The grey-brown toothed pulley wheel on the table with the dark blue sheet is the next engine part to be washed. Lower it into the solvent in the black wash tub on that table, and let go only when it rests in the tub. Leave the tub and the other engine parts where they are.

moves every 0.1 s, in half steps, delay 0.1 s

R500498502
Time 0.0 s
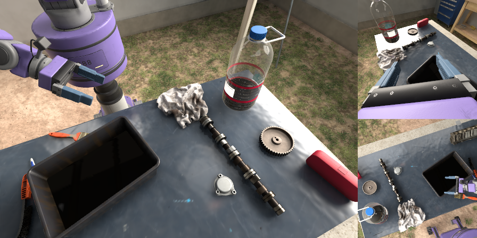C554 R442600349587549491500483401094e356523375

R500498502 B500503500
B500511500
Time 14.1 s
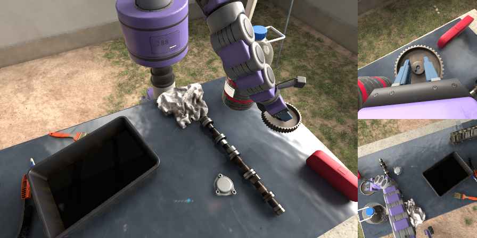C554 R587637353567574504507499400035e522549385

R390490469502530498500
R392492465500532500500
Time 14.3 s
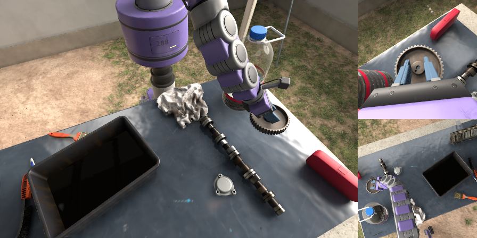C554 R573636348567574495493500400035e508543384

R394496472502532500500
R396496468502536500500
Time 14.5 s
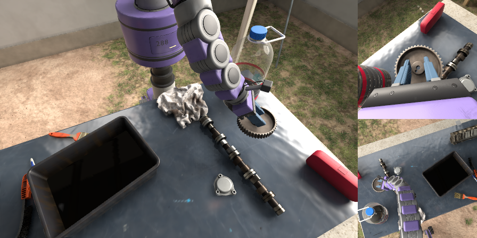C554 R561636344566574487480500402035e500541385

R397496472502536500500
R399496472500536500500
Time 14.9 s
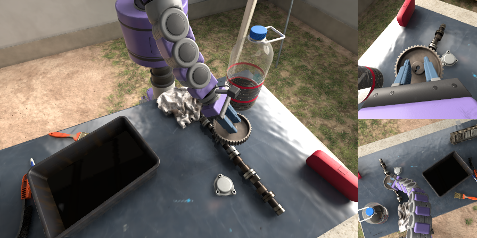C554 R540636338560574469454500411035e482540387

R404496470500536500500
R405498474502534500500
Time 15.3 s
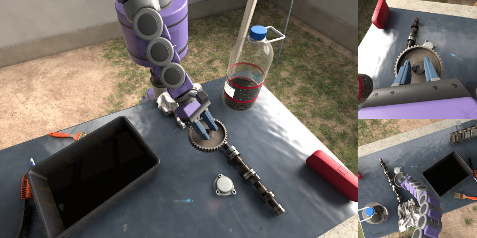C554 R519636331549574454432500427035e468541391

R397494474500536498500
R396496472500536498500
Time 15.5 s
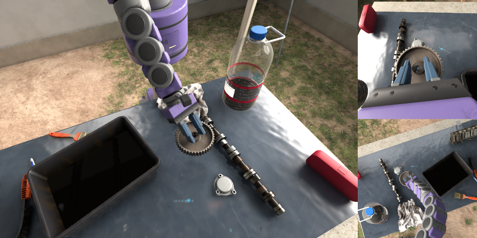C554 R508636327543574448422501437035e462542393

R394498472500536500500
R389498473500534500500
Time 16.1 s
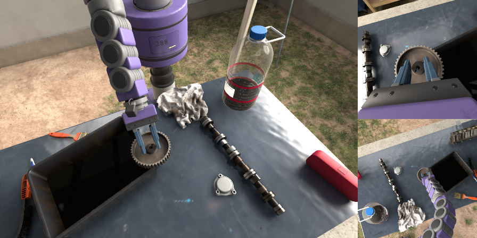C554 R472637317523574437406501467035e448543394

R394496472
R395504474
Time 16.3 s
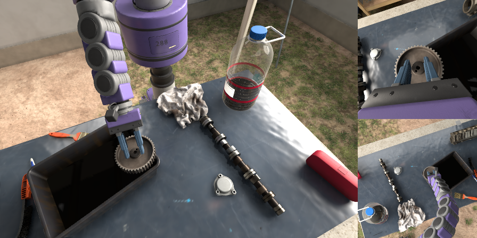C554 R461637313521574436405501470035e443543392

R399518474
R403528474500502502500
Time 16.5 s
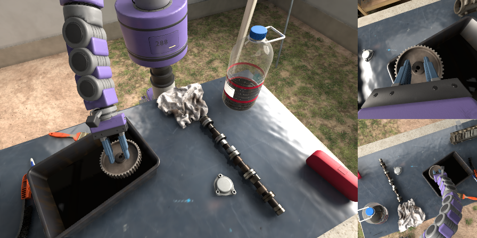C554 R449639309522574436405501469035e438546388

R417550481
R435562486
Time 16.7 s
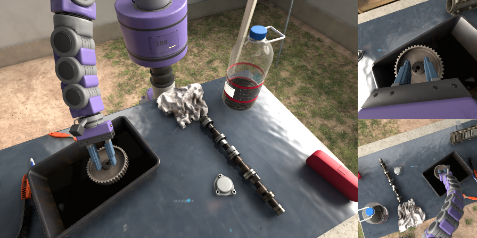C554 R440646306522574436405501469035e434552385

R456566493
R478560501
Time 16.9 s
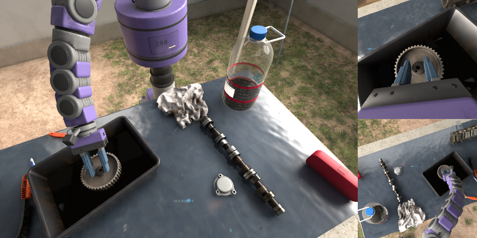C554 R434654305521574436405501470035e434561383

R492550506
R498538504
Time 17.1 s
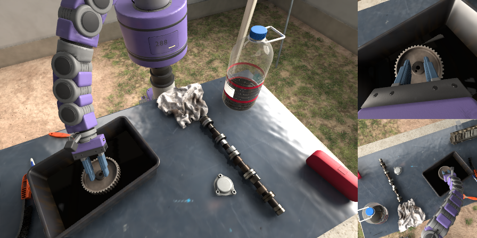C554 R433661305521574436405501470035e435568382

R504528504
R504526506
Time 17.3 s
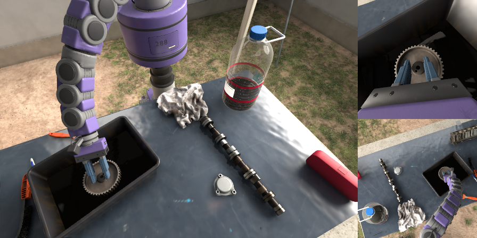C554 R433665305521574436405501470035e436572382

R504518504
R502514504
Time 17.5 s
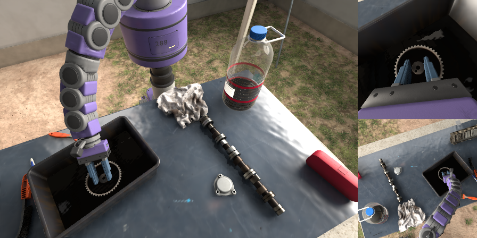C554 R434668305521574436405501470035e438575381

R500512504
R500510506
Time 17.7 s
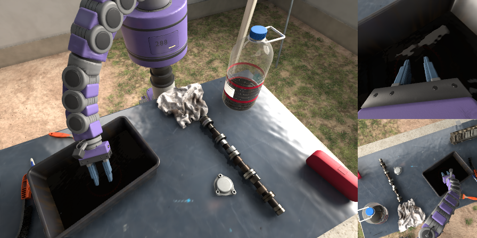C554 R434669305521574436405501470035e438577381

R500512506
hold
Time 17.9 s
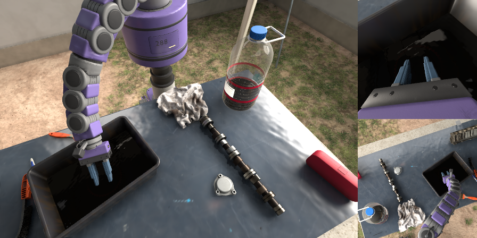C554 R434669305521573435405501470035e438577381

hold
R500508506
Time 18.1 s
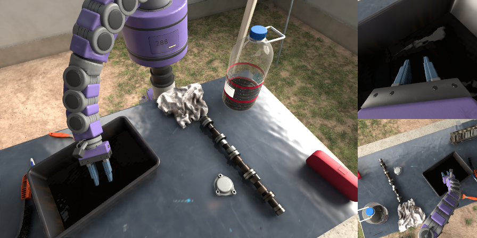C554 R434669305521573435405501470035e438578381

R500508504502500502525
R500506504
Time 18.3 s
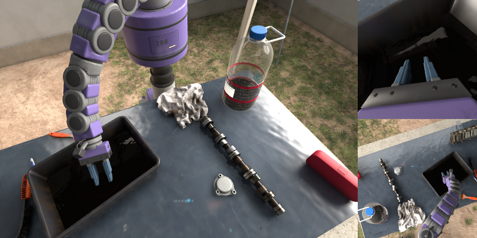C554 R433669305521573435405500470037e438578381

R500504504502500500500
R504500504
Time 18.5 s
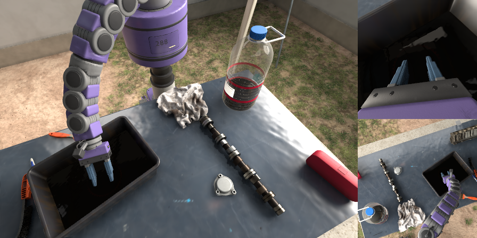C554 R433669305521574436405501470055e438578381

hold
hold
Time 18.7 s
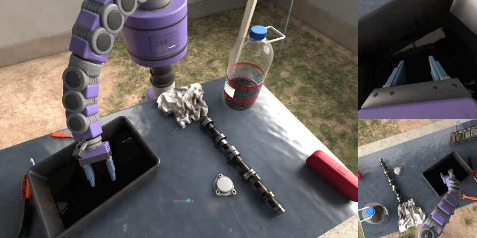C554 R433669305521574436405501470059e438578381

R504496502
R504480502
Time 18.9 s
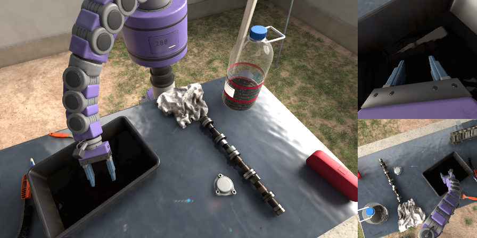C554 R433669305521574436405501470060e438577381

R502456502
R500434506
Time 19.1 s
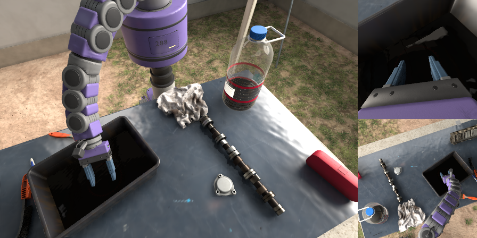C554 R434665305521574436405501470060e437573382

R498420508500500500534
R497408514
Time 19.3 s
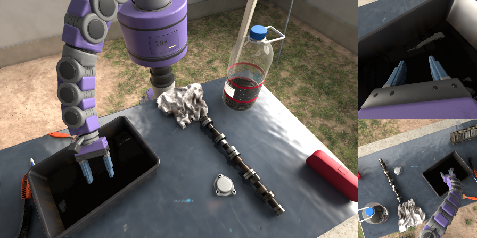C554 R433657305520574436404500470065e435565383

R493400524498498500500
R488402535494498498500
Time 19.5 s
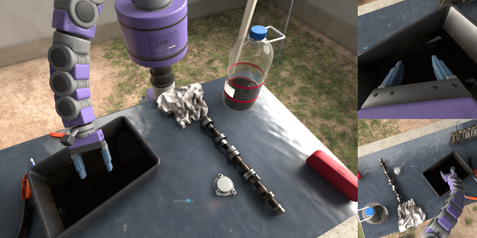C554 R433647307520573435405500470083e431555387

R485404545490498497500
R487414549490498497500
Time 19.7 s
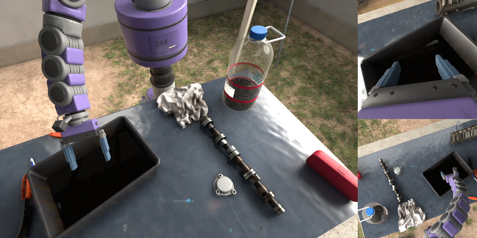C554 R431637312521570432405500470094e425547394

R485422547490498495500
R489436543492498496500
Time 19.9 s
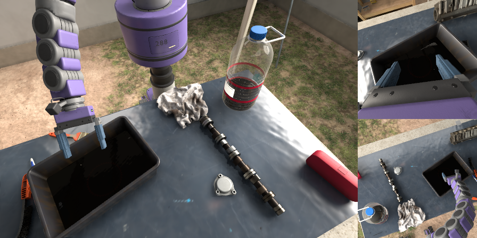C554 R430629317522567429405500470094e420541402

R488448535494498498500
R495468520
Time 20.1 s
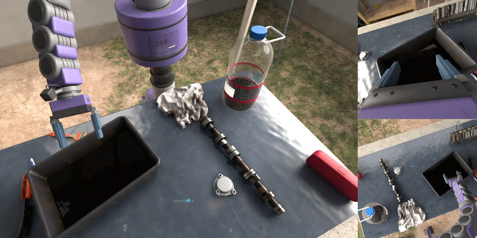C554 R429623321523565428405500470094e415538408

R498490508
hold
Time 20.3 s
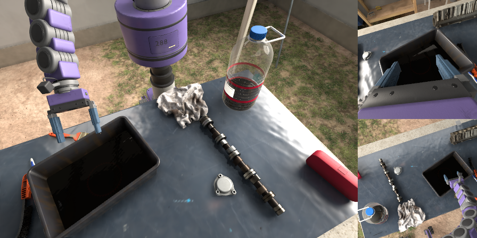C554 R428622321523565428405500469094e415537409

hold
hold
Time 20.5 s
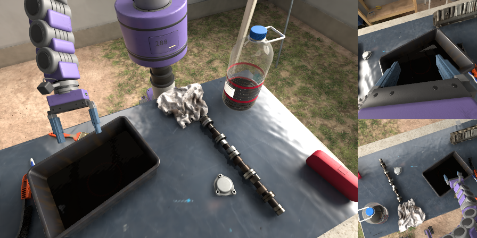C554 R428622321523565428405500469094e415537408

hold
R502498504
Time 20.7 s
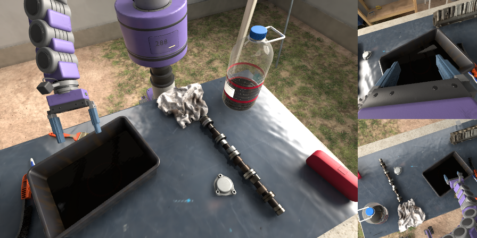C554 R428622321523565428405500469094e415537408

R504498504
hold
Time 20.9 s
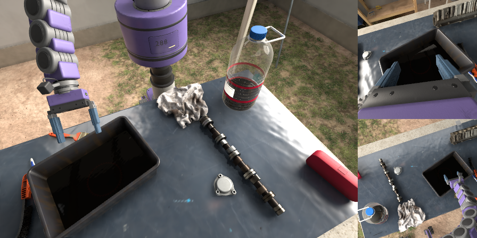C554 R428622321523565428405500469094e415537409

hold
hold
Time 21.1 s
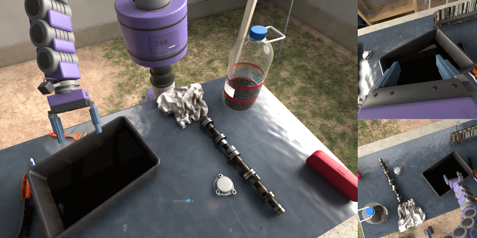C554 R429622321523565428405500469094e415537409

hold
hold
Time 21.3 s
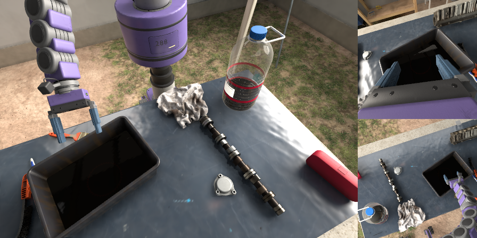C554 R429622321523565428405500469094e415537409

hold
hold
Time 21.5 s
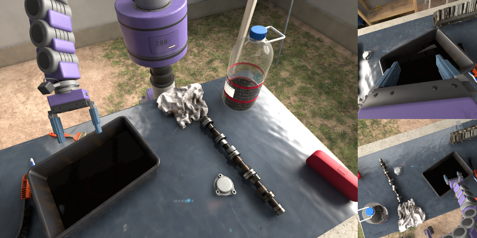C554 R429622321523565428405500469094e415537409

hold
hold
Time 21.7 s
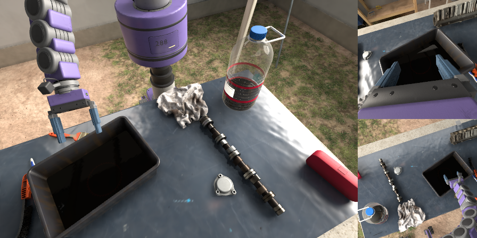C554 R429622321523565428405500469094e415537409

hold
hold
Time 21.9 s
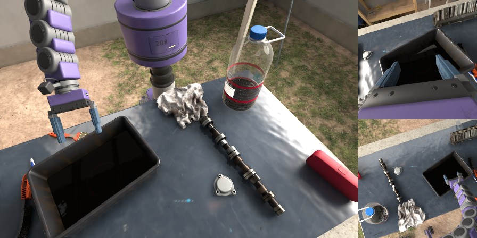C554 R429622321523565428405500469094e415537409

hold
hold
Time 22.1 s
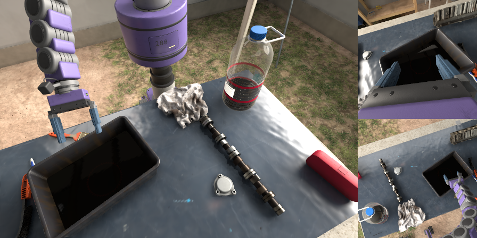C554 R429622321523565428405500469094e415537409

hold
hold
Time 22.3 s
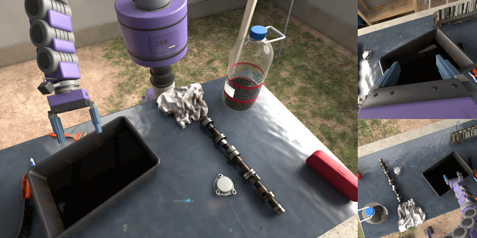C554 R429622321523565428405500469094e415537409

done
